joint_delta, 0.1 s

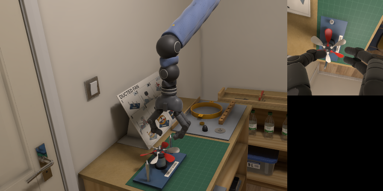R joints 96 29 -120 106 -57 -4 -18, 724 -95 153, 5 9 -99, -100 -3 -6, 49, tips 0 -37 160, 15 35 162, -15 35 162. Torso joints 933. Base. Camera 359 820 705, 42 -84 -35, -91 -41 -10

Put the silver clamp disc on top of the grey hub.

R497576471608563307513499t500500501i500500500m500500500 T497 B500500500
